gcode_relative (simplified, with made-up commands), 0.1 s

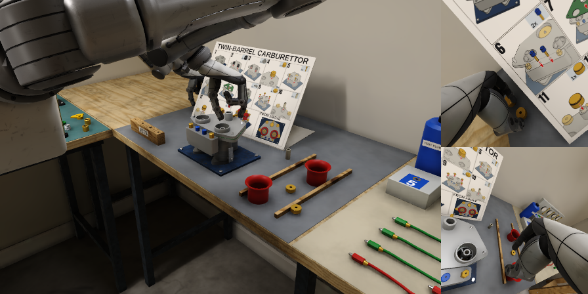R 550 -60 185, -2 -14 -99, 81 -59 6, 20, tips 14 25 134, 17 76 136, 7 47 80, -11 43 71. L 803 407 37, 0 0 -100, -100 1 0, 21, tips 14 -24 134, 17 -77 135, 7 -47 80, -11 -44 71. Base. Camera -51 -726 537, 58 68 -45, 76 -65 -2

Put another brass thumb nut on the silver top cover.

T1 G91 G1 X0.0 Y0.0 Z0.0 A0.0 B0.0 C0.0 S20.4
T2 G91 G1 X-0.1 Y0.1 Z-5.2
